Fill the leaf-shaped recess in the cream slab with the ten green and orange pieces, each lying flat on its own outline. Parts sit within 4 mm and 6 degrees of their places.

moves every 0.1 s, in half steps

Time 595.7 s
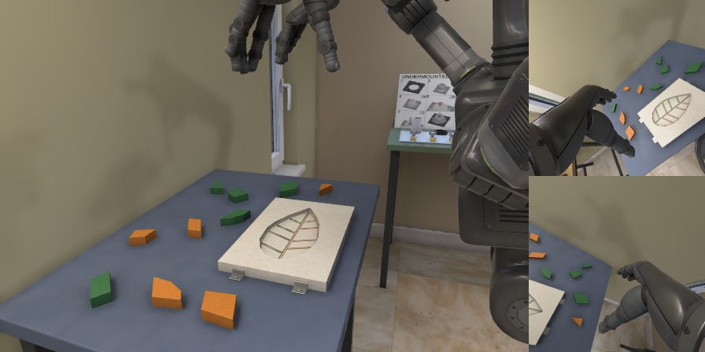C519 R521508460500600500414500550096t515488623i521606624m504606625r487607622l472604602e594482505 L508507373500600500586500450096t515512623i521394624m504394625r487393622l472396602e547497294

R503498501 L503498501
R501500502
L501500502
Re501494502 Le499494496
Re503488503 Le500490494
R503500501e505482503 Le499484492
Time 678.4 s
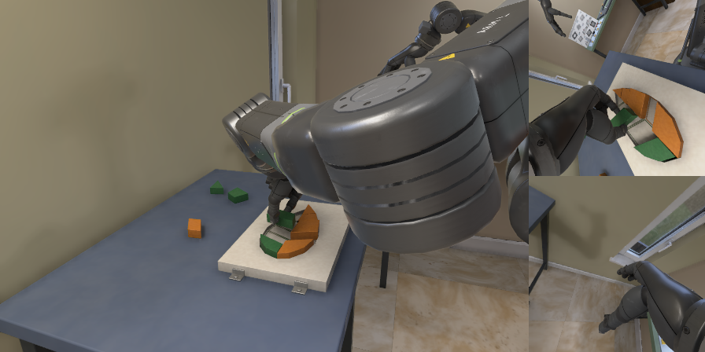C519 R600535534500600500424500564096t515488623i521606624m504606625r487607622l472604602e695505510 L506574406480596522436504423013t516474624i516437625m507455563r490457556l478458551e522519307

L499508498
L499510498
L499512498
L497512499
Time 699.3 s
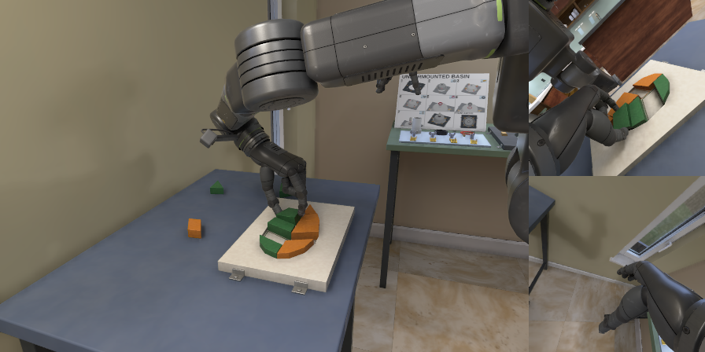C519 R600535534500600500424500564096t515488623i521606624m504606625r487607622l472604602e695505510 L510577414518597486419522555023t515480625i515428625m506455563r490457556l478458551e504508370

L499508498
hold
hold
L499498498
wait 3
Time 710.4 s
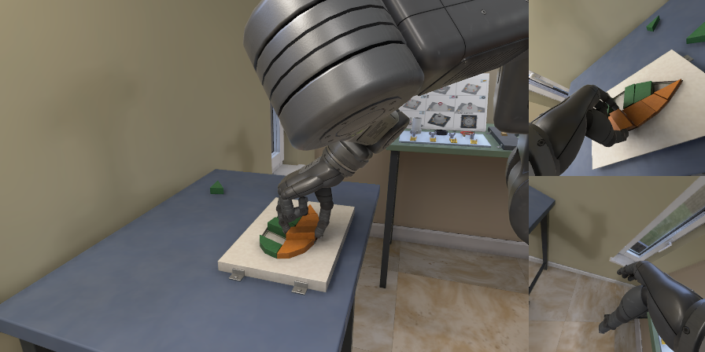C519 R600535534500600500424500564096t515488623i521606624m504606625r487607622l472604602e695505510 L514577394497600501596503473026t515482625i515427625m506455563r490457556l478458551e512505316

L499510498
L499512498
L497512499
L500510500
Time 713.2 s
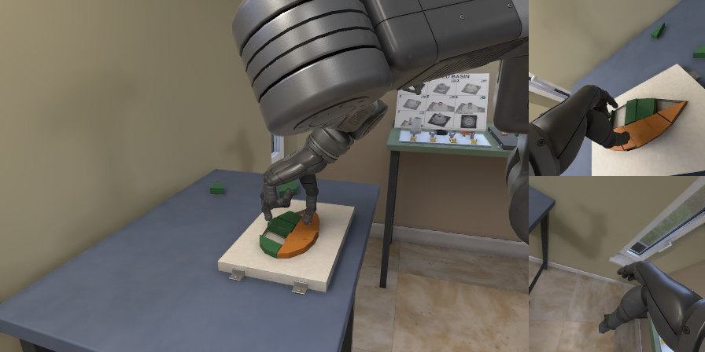C519 R600535534500600500424500564096t515488623i521606624m504606625r487607622l472604602e695505510 L509573401497600501597503477035t515488625i515419626m506457574r490460566l479460559e509504321

L477500560500490500500e473502572
L453500584500490500500
L437498598500490500500
L434498603500490500500
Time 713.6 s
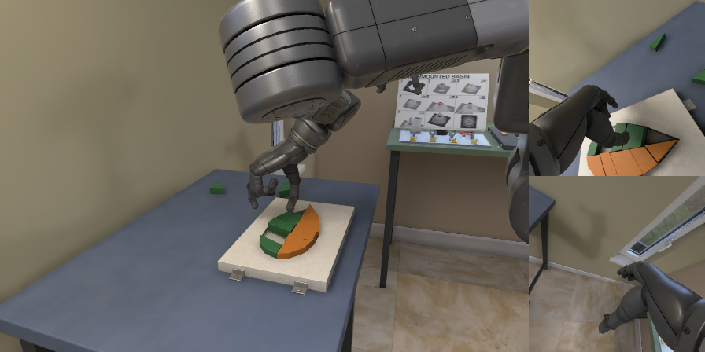C519 R600535534500600500424500564096t515488623i521606624m504606625r487607622l472604602e695505510 L500573416497600500599503484035t515488625i515419626m506457574r490460566l479460559e504505336

L436498600500490500500e486506595
L435500599503488501500e491502595
L435498599503488501500
L435498599503490501500
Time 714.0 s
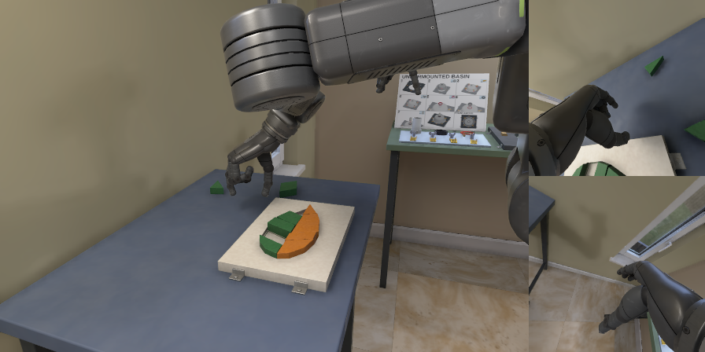C519 R600535534500600500424500564096t515488623i521606624m504606625r487607622l472604602e695505510 L488573435497600500600503491035t515488625i515419626m506457574r490460566l479460559e502506354

L437498598500490500500
L437502598500490500500e514506603
L437502598501490502500e521504605
L438504593501490502500e528506608
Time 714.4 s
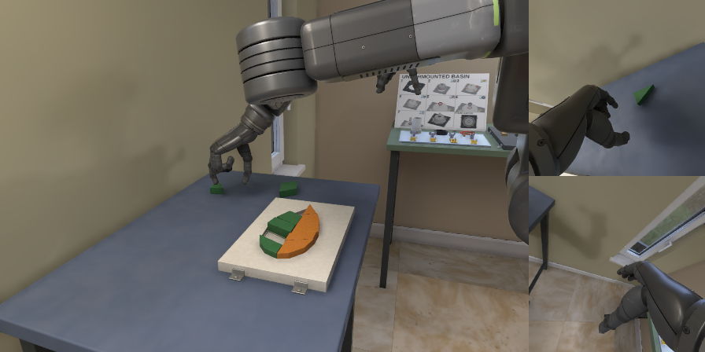C519 R600535534500600500424500564096t515488623i521606624m504606625r487607622l472604602e695505510 L477573454497600500600503498035t515488625i515419626m506457574r490460566l479460559e504507373

L445510583501490502500e536512598
L453518570501490502500e540516592
L466520551501490502500
L477516533
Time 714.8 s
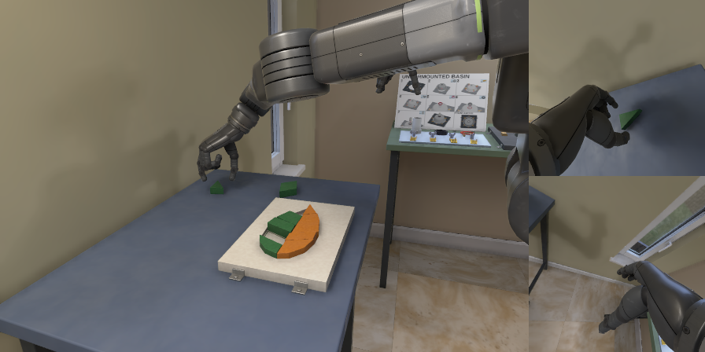C519 R600535534500600500424500564096t515488623i521606624m504606625r487607622l472604602e695505510 L468576467497600499600503504035t515488625i515419626m506457574r490460566l479460559e511509391

L487508512
hold
hold
hold
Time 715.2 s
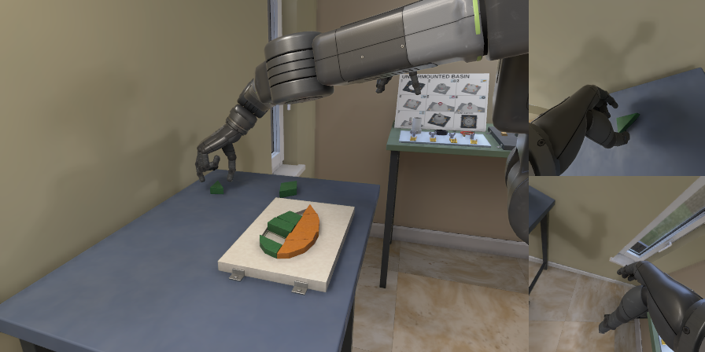C519 R600535534500600500424500564096t515488623i521606624m504606625r487607622l472604602e695505510 L467577468497600499600503505035t515488625i515419626m506457574r490460566l479460559e513510394

L499504498i500501500
L499508498t500496500i500505500
L499512498
L499510498503500501500t500496500i500505500
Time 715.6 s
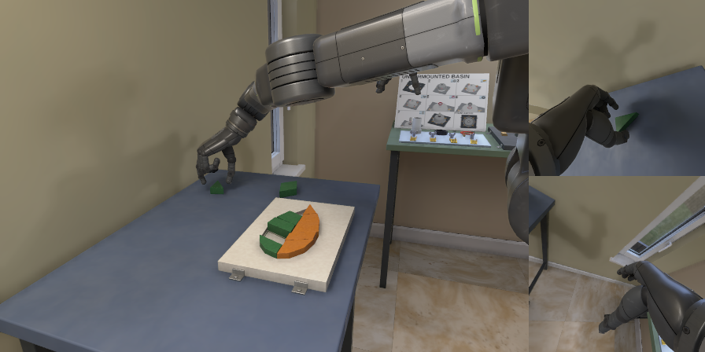C519 R600535534500600500424500564096t515488623i521606624m504606625r487607622l472604602e695505510 L467579468497600499600503505030t515485625i515423626m506457574r490460566l479460559e514511394

L501508497t500496500i500506500
L501508497t500496500i500506500
L501508497t500496500i500507500
L499508498t500495500i500507500
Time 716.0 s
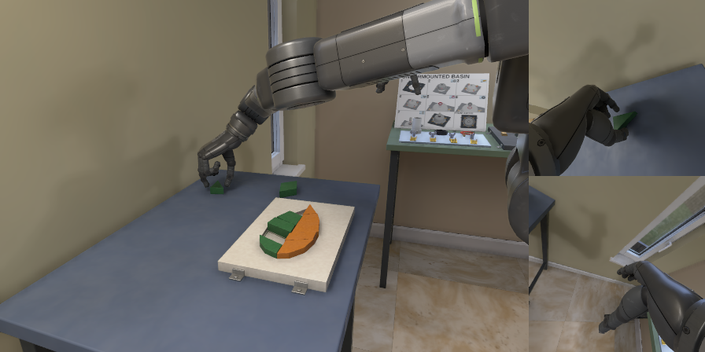C519 R600535534500600500424500564096t515488623i521606624m504606625r487607622l472604602e695505510 L467581468496600500600504505022t515481625i515430626m506457574r490460566l479460559e514512394

L499506498t500495500i500507500
L501504497t500495500i500507500
L501502497t500495500i501507500
Lt500495500i501507500
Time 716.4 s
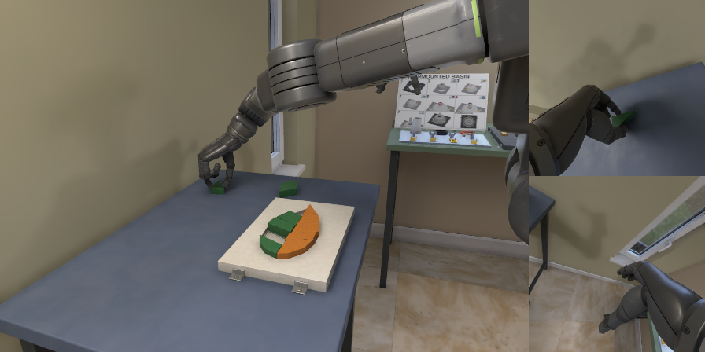C519 R600535534500600500424500564096t515488623i521606624m504606625r487607622l472604602e695505510 L467582468496600500600504505013t515475625i515438626m506457574r490460566l479460559e514513394

Lt500495500i501507500
Lt500498499i500504499
Lt500494498i501507497m500500499r500500499
Lt500489497i501511495m500500497r500500497l500500497
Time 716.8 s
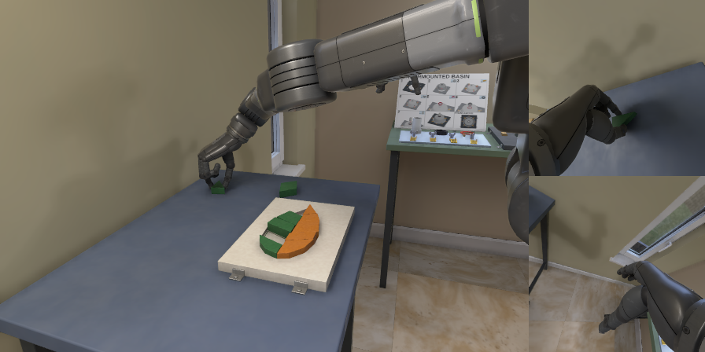C519 R600535534500600500424500564096t515488623i521606624m504606625r487607622l472604602e695505510 L467582468496600500600504505010t515474624i516441626m506456574r490460566l479460559e514513394

L499490498t501488497
L501478497m500500497r500500497l501500497
L506462492499506498500m500500497r500500497l501499498
L513452483499512496500m500500497l501499498
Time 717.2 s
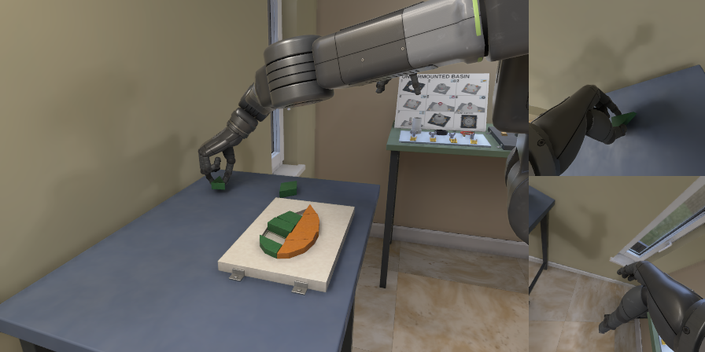C519 R600535534500600500424500564096t515488623i521606624m504606625r487607622l472604602e695505510 L468578467497600500600503503009t515473624i516442625m507456570r490460562l479460555e513512393

L529448467498522494500m500500497r500500497l500500498
L547452451498526492500m500500497r500500497l500500498e458464421
L567466434497530490500e459468406
L578476423497530490500m500500497r500499498l500499498e466476402
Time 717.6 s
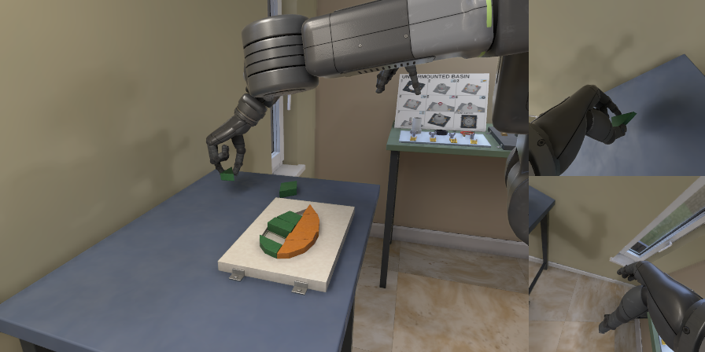C519 R599535534500600500424500564096t515488623i521606624m504606625r487607622l472604602e695505510 L478570458501600499599499486010t515473624i516441625m507456567r490460559l479460553e506506379

L587488418495532491500e475486401
L588494415495530491500m500500497r500499498l500499498e483490407
L588500415495530491500e489492413
L586500416495530491500e493490420
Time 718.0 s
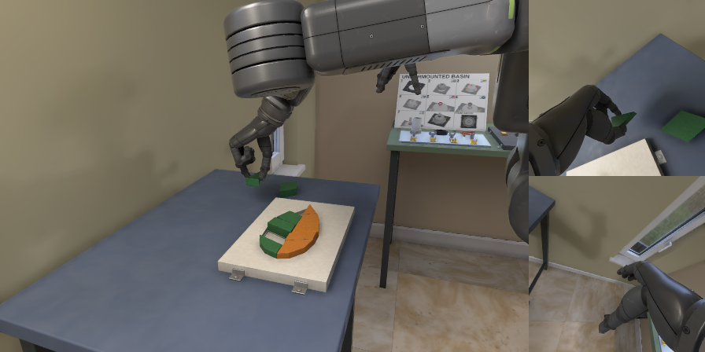C519 R600535534500600500424500564096t515488623i521606624m504606625r487607622l472604602e695504510 L494569443505600495594494467010t515473624i516441625m507456563r490459557l478458551e502503361

L587502418493532492500i502510497m500499499r499498499
L585502418493532492500
L579506426494530494500
L568514436494530494500
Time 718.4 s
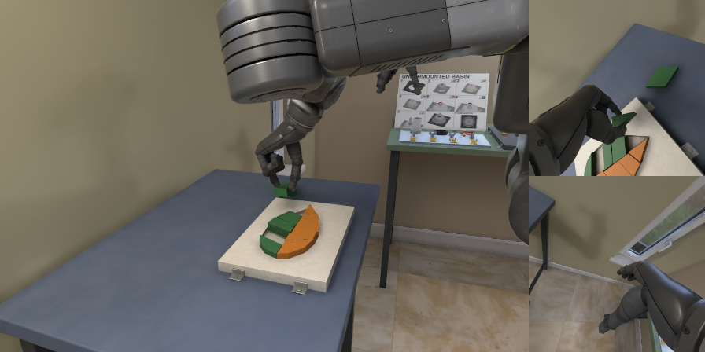C519 R600535534500600500424500564096t515488623i521606624m504606625r487607622l472604602e695505510 L510570428508599490585489449010t515473624i516441625m507455563r490458556l478458551e502503347

L550518453494526494500e505500465
L533518466494520496500e503496476
L515510482497510497500e501496491
Le501502496
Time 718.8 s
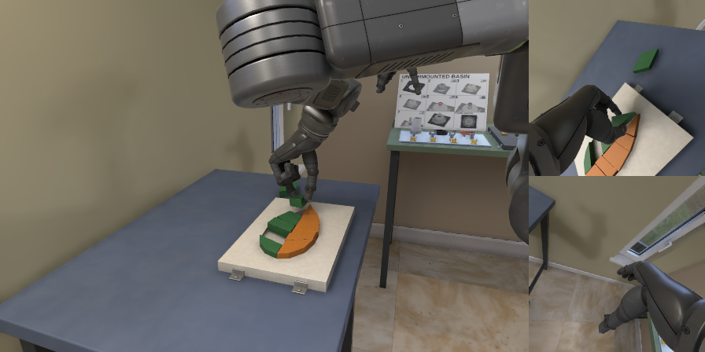C519 R600535534500600500424500564096t515488623i521606624m504606625r487607622l472604602e695505510 L516572423508599487579485440010t515473624i516441625m507455563r490458556l478458551e503503342

L499500498
hold
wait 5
L497502499
L498504501
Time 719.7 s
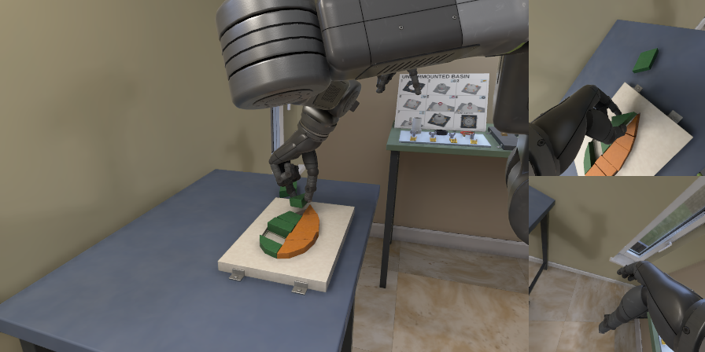C519 R600535534500600500424500564096t515488623i521606624m504606625r487607622l472604602e695505510 L516573423509599486579485440010t515473624i516441625m507455563r490458556l478458551e503503342

L498508501501498502500
L498508501
L498510501
L496510501500498500500
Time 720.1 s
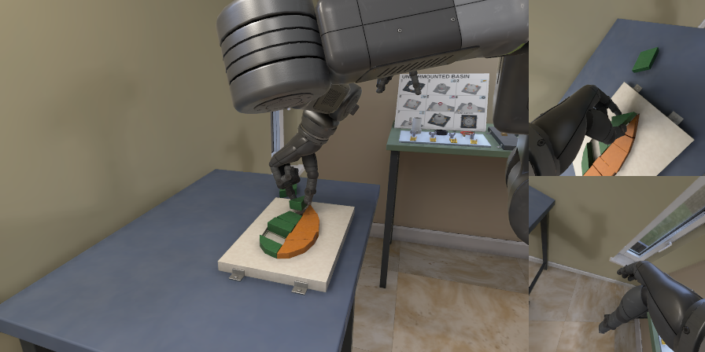C519 R600535534500600500424500564096t515488623i521606624m504606625r487607622l472604602e695505510 L516574423508599487580485441010t515473624i516441625m507455563r490458556l478458551e503504342

L497510499
L497510499
L499510498
L499510498t503489498i501510497
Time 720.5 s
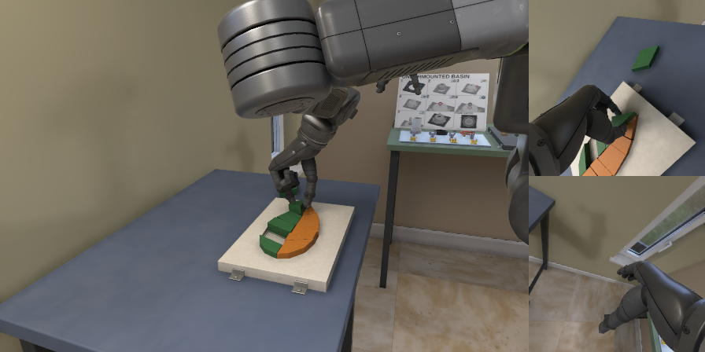C519 R600535534500600500424500564096t515488623i521606624m504606625r487607622l472604602e695505510 L515576423508599487580485442010t515473624i516441625m507455563r490458556l478458551e503506343

L501508497
L499504498
hold
hold
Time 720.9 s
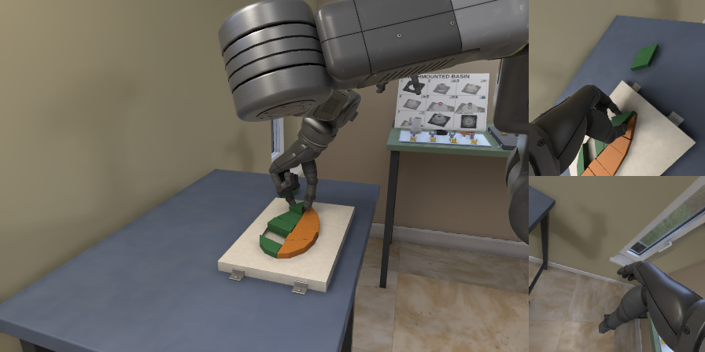C519 R600535534500600500424500564096t515488623i521606624m504606625r487607622l472604602e695505510 L515577423509599487580485442010t516473624i516441626m507455563r490458556l478458551e503506343

Lt501495499i501505499
Lt500500499i500501500
Lt500501500i500499500
Lt500502500i500499499
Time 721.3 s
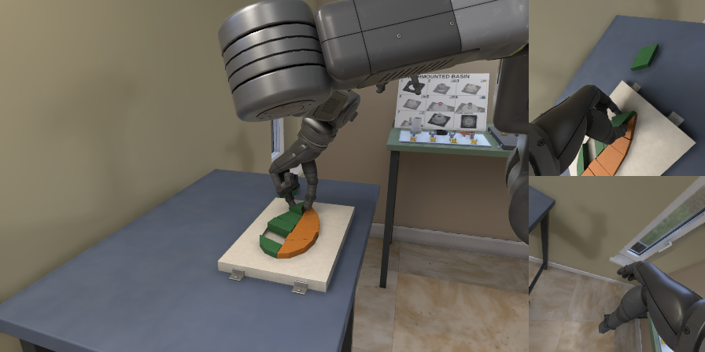C519 R600535534500600500424500564096t515488623i521606624m504606625r487607622l472604602e695505510 L515577423509599487580485442012t516474624i516439626m507455563r490458556l478458551e503506343

Lt500502500i500498499
Lt500503500i499497499
Lt500506500i499491500m500501504r500500503l500501503
Lt499506500i499493500r500501504
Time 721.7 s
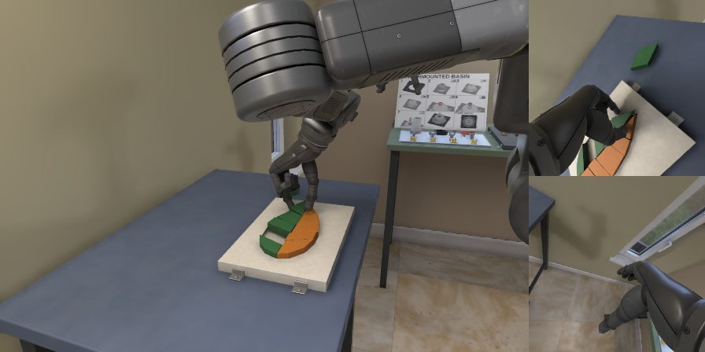C519 R600535534500600500424500564096t515488623i521606624m504606625r487607622l472604602e695505510 L515578423509599487580485442018t516478624i515433625m507456565r490458557l478459552e503506343

Lt499506500m500501508r500502507l501502506
Lt499500500
L499494498t499497500m500500503r500500504l500500503
L497486499t500495500m499500502r500500502l500500502
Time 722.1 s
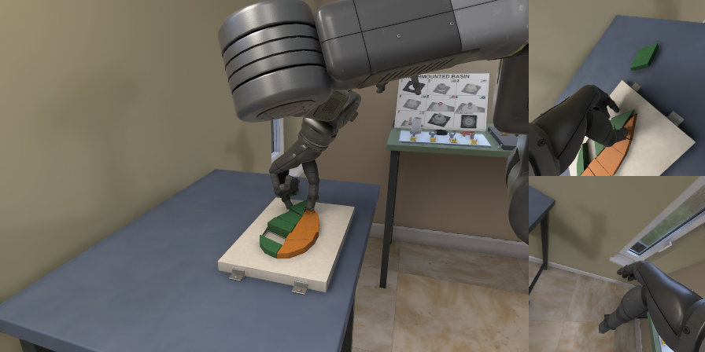C519 R600535534500600500424500564096t515488623i521606624m504606625r487607622l472604602e695505510 L516578423508599487580485442021t515480624i515430625m507456571r490459563l479461557e503506343

L497478499m499500502r500500502l500500502
L497474499l501501502
L499480498m500500502r500500502
L499488498m500500502
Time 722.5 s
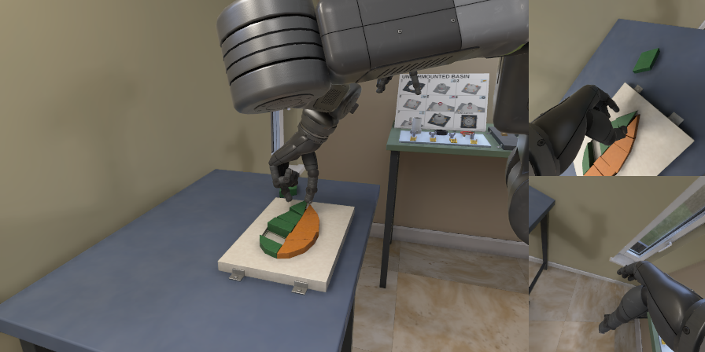C519 R600535534500600500424500564096t515488623i521606624m504606625r487607622l472604602e695505510 L515573423508599487580485442018t515476624i515430625m506457573r490459566l479461559e503504342

hold
hold
hold
L503502503501500496500
L510506505501500491500
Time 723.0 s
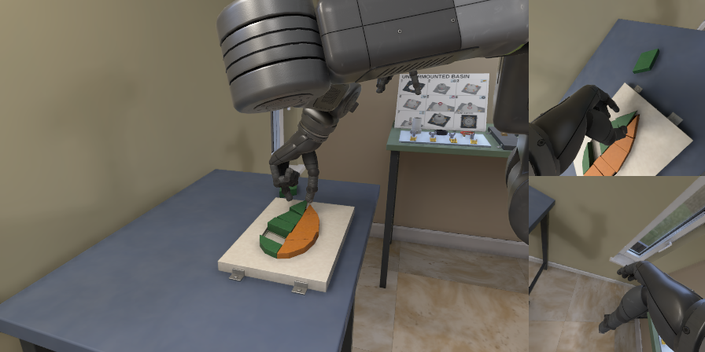C519 R600535534500600500424500564096t515488623i521606624m504606625r487607622l472604602e695505510 L516573424510599487580484442018t515476624i515430625m506457574r490459566l479461559e503504342

L513508508503498489500
L513508506503498489500
L510512505
L506516500e499500504
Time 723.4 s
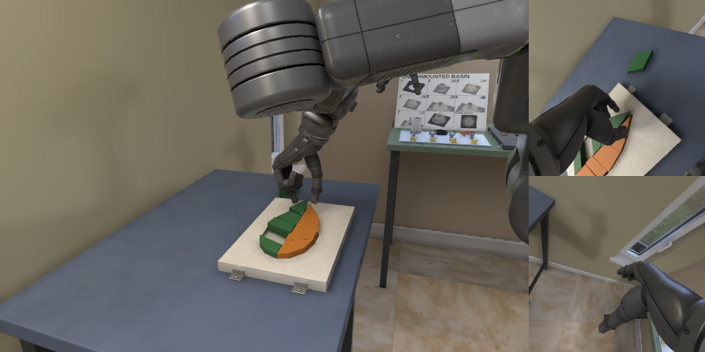C519 R600535534500600500424500564096t515488623i521606624m504606625r487607622l472604602e695505510 L519575425516598488579480442018t515476624i515430625m506457574r490459566l479461559e503506343

L503516495e501502502
L500510494
L502506493
L502500493
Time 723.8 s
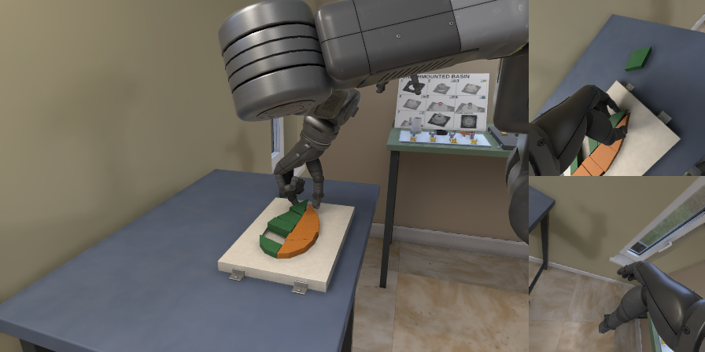C519 R600535534500600500424500564096t515488623i521606624m504606625r487607622l472604602e695505510 L519577424516598488579480442018t515476624i515430625m506457574r490459566l479461559e503506343

L502500493
L502498493
L503500495
L503498495
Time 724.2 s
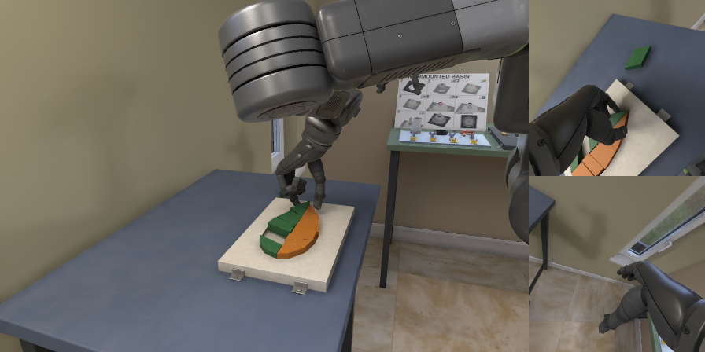C519 R600535534500600500424500564096t515488623i521606624m504606625r487607622l472604602e695505510 L520577423516598488579480442018t515476624i515430625m506457574r490459566l479461559e503506342

L501500496
hold
L499500496
hold
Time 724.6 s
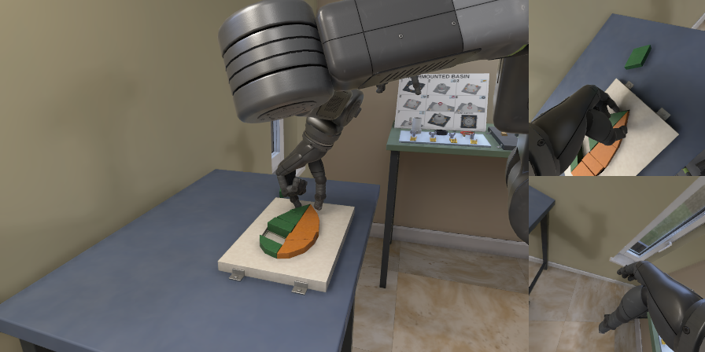C519 R600535534500600500424500564096t515488623i521606624m504606625r487607622l472604602e695505510 L520577423516598488579480442018t515476624i515430625m506457574r490459566l479461559e503506342

L497498499
L496498501
L495494504
L494490506
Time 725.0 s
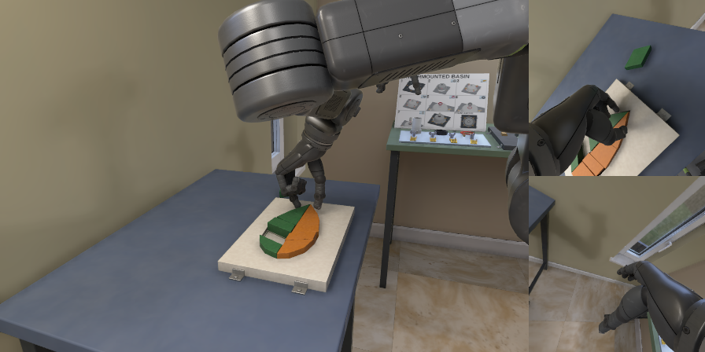C519 R600535534500600500424500564096t515488623i521606624m504606625r487607622l472604602e695505510 L520577423516598488579480442018t515476624i515430625m506457574r490459566l479461559e503506342

L494478506
L495470504
L498474501
hold
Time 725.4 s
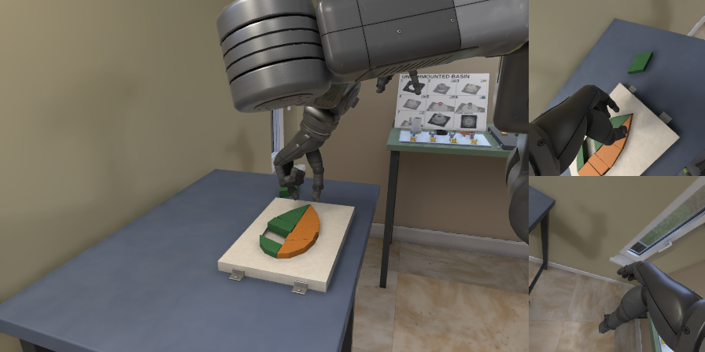C519 R600535534500600500424500564096t515488623i521606624m504606625r487607622l472604602e695505510 L519573424516598488579480442018t515476624i515430625m506457574r490459566l479461559e503504343

hold
hold
L493492479499500498500
L486486456
L474484420499500496500
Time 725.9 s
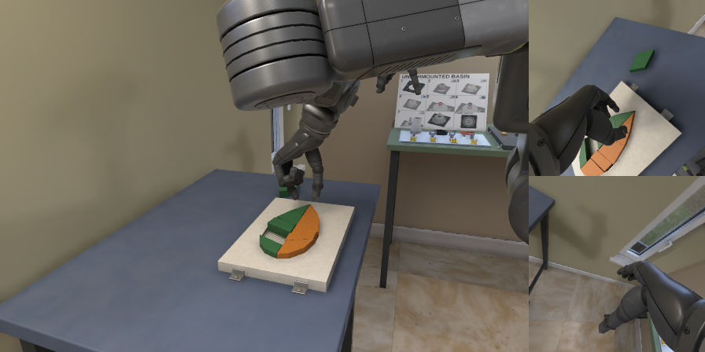C519 R600535534500600500424500564096t515488623i521606624m504606625r487607622l472604602e695505510 L518571421516598488579480442018t515476624i515430625m506457574r490459566l479461559e503503339

L468492395e531472387
L463502377497500497500e545474370
L465510377496500495500
L470514400
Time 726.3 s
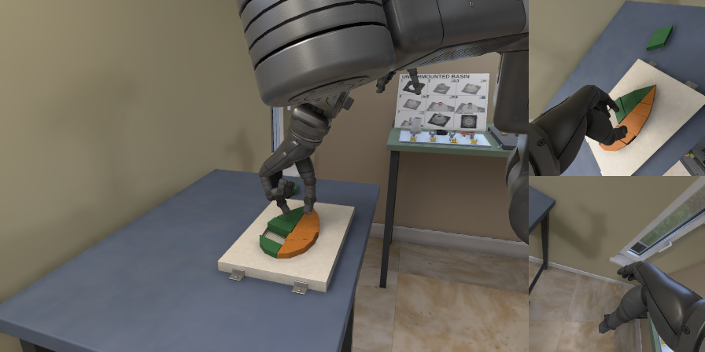C519 R600535534500600500423500564096t515488623i521606624m504606625r487607622l472604602e695505510 L512571401518597486579477443018t515476624i515430625m506457574r490459566l479461559e511499316

L479516429
L488516462
L493518485
L497520499497500499500
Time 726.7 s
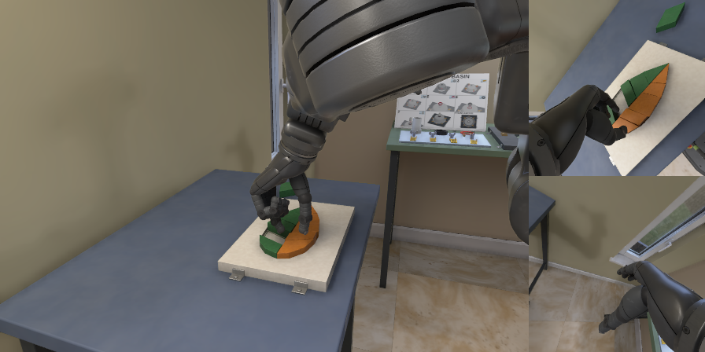C519 R600535533500600500424500564096t515488623i521606624m504606625r487607622l472604602e695505510 L510574391519597486578476443018t515476624i515430625m506457574r490459566l479461559e516499307

L499520503
L503514501
L504506501
hold
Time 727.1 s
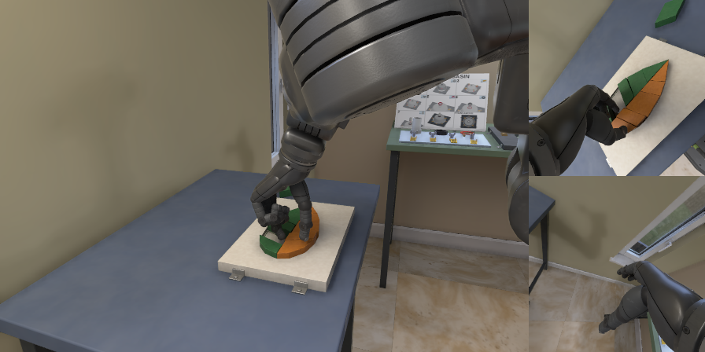C519 R600535534500600500424500564096t515488623i521606624m504606625r487607622l472604602e695505510 L510577391520597485578475443018t515476624i515430625m506457574r490459566l479461559e516500308

L504500501
L504500501
L504500501
L502500499
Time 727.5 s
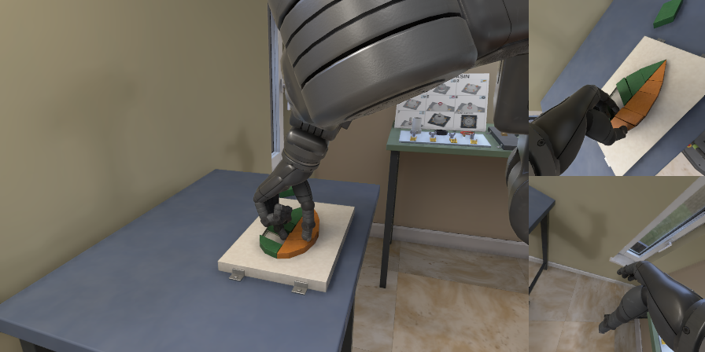C519 R600535534500600500424500564096t515488623i521606624m504606625r487607622l472604602e695505510 L511577391520597485578475443018t515476624i515430625m506457574r490459566l479461559e516500308

hold
L497494499
L496488499
L494480500
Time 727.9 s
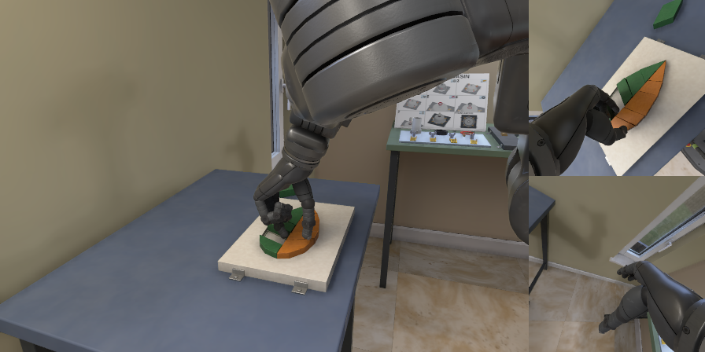C519 R600535534500600500424500564096t515488623i521606624m504606625r487607622l472604602e695505510 L511576391520597485578475443018t515476624i515430625m506457574r490459566l479461559e516500308

L496476499
L496480499
hold
hold
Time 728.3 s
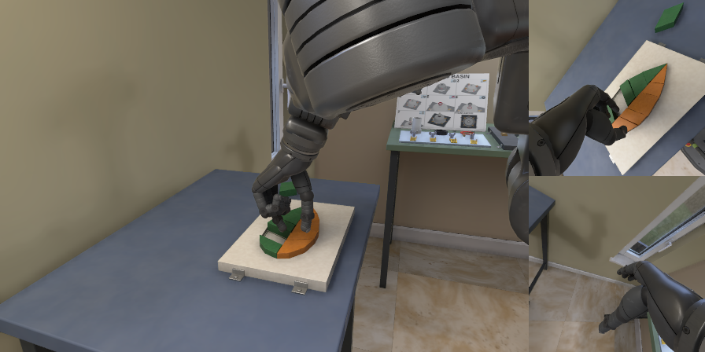C519 R600535534500600500424500564096t515488623i521606624m504606625r487607622l472604602e695505510 L510573391520597485578475443018t515476624i515430625m506457574r490459566l479461559e516498307

hold
L500500500
hold
L500498506501504502500t500506500i500494500
L498498520503508503500t500512500i500488500
L499498542506514504500t500517500i500484500
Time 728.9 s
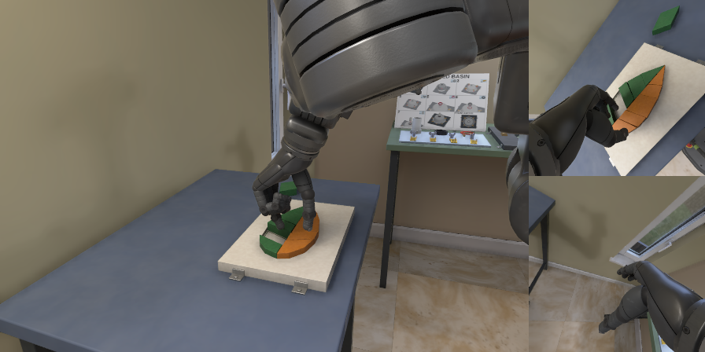C519 R600535533500600500424500564096t515488623i521606624m504606625r487607622l472604602e695505510 L511573393518597486577477440029t515484624i515422625m506457574r490459566l479461559e516499308

L500500565506518506500i500488500e468504552
L503500589507522508500e458506572
L504498610507524508500e453508595
L504498625509526508500e456514604
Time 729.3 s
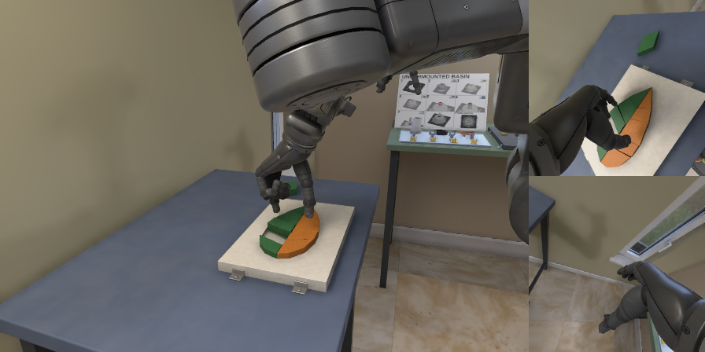C519 R600535534500600500424500564096t515488623i521606624m504606625r487607622l472604602e695505510 L511573410512599488568483429044t515494624i515413625m506457574r490459566l479461559e509500321

L504498629509526508500e463516606
L505498627511526507500e473516605
L504498625511524507500e479512605
L504500625511524507500e485510604
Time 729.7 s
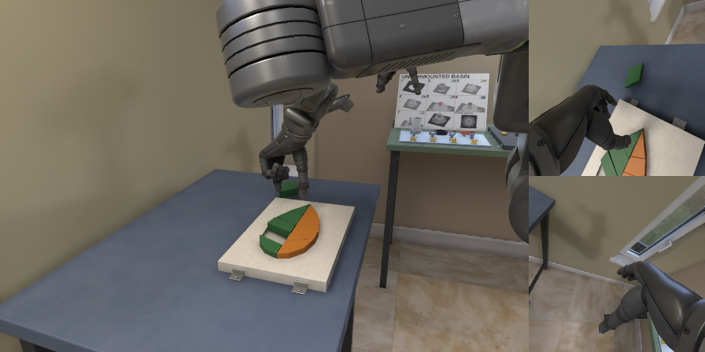C519 R600535534500600500424500564096t515488623i521606624m504606625r487607622l472604602e695505510 L512573435505600492556490418044t515494624i515413625m506457574r490459566l479461559e503503341

L504502625511524507500e492514599
L504506616513526506500e499514595
L504514604513526506500
L500520580512524505500
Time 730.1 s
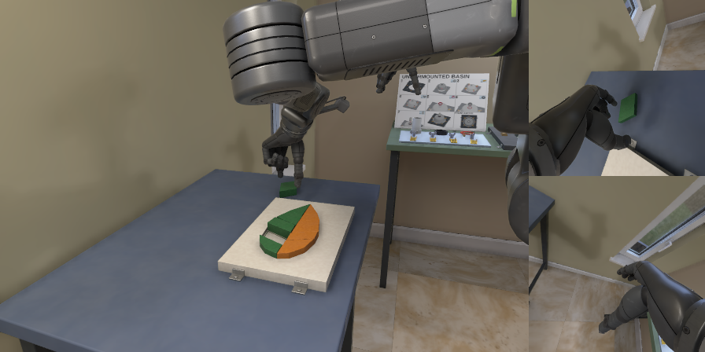C519 R600535534500600500424500564096t515488623i521606624m504606625r487607622l472604602e695505510 L512575457500600498542498409044t515494624i515413625m506457574r490459566l479461559e502505359

L501520556509518503500
L500512532507512502500
L500506513
hold
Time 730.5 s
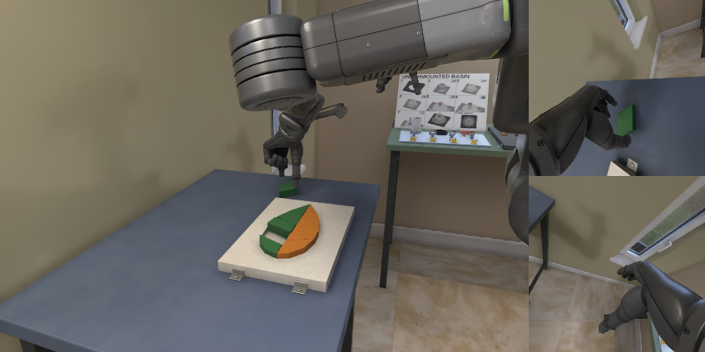C519 R600535534500600500424500564096t515488623i521606624m504606625r487607622l472604602e695505510 L512577463499600502535502406044t515494624i515413625m506457574r490459566l479461559e503507365

hold
L499498498
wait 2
L499510498t500494500i500505500
L499520498
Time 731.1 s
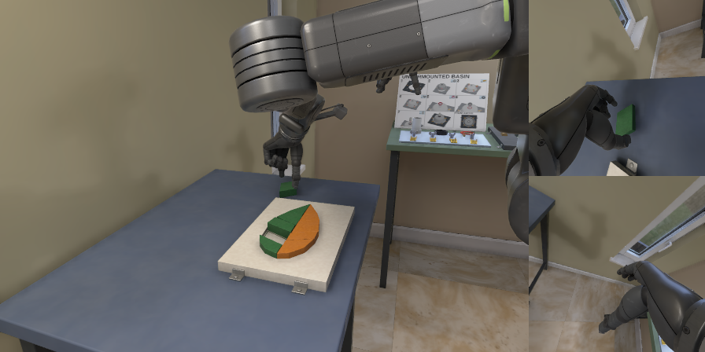C519 R600535534500600500424500564096t515488623i521606624m504606625r487607622l472604602e695505510 L512577463499600502535502406043t515493624i515414625m506457574r490459566l479461559e503508365

L499524498t500494500i500505500
L499518498t500495500i500505500
L499512498i500505500
Lt500496500i500505500
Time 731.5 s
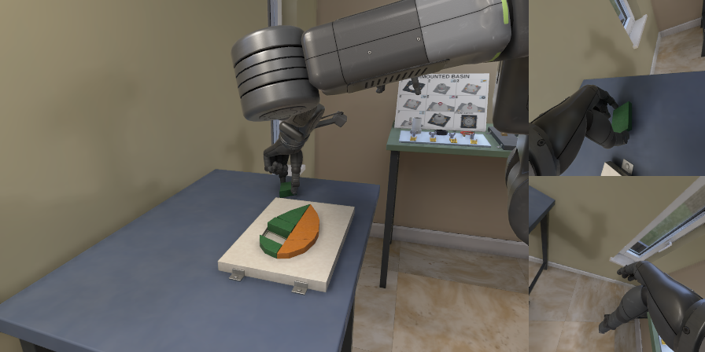C519 R600535534500600500424500564096t515488623i521606624m504606625r487607622l472604602e695505510 L512582463499600502535502406032t515486624i515421625m506457574r490459566l479461559e504510365

Lt500497500i500505500
L499498498t500501500i500502500
Lt500497500i500504500r500500499
Lt501492500i501508499m500500497r500500497l500499498
L499490498t501489499i501510498l501500497
L499480498500502500500t501488499i501511498m500500497r500500497
L498462494503510501500m500500497r500500497l501499497
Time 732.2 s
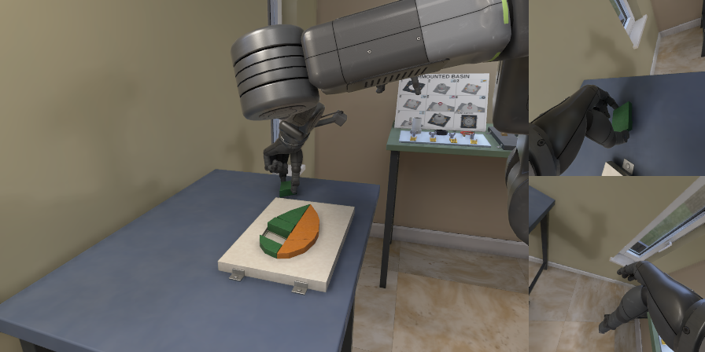C519 R600535534500600500424500564096t515488623i521606624m504606625r487607622l472604602e695505510 L512580463499600502535502406030t515485624i515424625m506457571r490459563l479461557e503510365

L499450490503520501500m500500497l501500498
L495448478503532501500m500500497r500500497l500500498e489446472
L497454470502540499500m500500497r500500497l500500498e489440466
L493466458502546499500
